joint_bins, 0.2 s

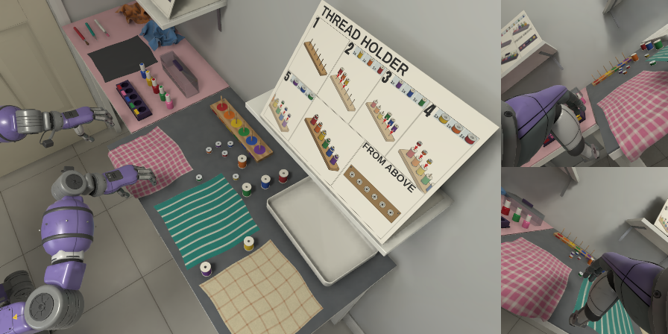R joints 148 27 -86 91 -125 78 -113, 710 -46 103, 28 0 -96, 96 0 28, 72, tips 15 3 125, 21 90 125, 4 91 125, -12 91 122. L joints 130 57 -67 104 50 -68 48, 700 245 83, 37 0 -93, -93 0 -37, 72, tips 15 -3 124, 21 -91 125, 4 -90 125, -12 -91 122. Torso joints 130. Base. Camera 656 -731 1081, 32 46 -83, 82 -57 0

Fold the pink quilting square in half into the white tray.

124 115 128 101 133 120 117 193 128 128 128 128 128 128 128 128 128 128 128 128 132 112 125 110 131 122 123 192 128 128 128 128 128 128 128 128 128 128 128 128 128 128 128 128
